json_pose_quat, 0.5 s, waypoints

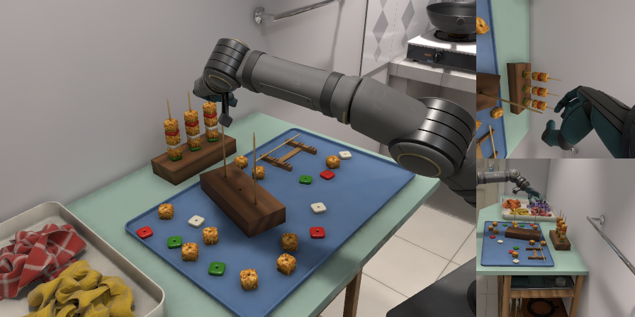R 591 254 225, 35 -64 -69, 89 46 2, 9, tips 15 24 91, 15 55 92, 6 36 62. Base. Camera -141 634 578, 75 -42 -51, -51 -86 -5
{"arm": {"position": [0.591, 0.254, 0.225], "rotation": [0.344, 0.481, 0.782, -0.197], "gripper": 0.009, "thumb": [0.015, 0.024, 0.091], "index": [0.015, 0.055, 0.092], "middle": [0.006, 0.036, 0.062]}, "base": [0.000, 0.000, 0.000]}

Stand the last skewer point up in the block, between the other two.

{"arm": {"position": [0.633, 0.164, 0.189], "rotation": [0.143, 0.549, 0.819, -0.086], "gripper": 0.010, "thumb": [0.015, 0.023, 0.091]}}
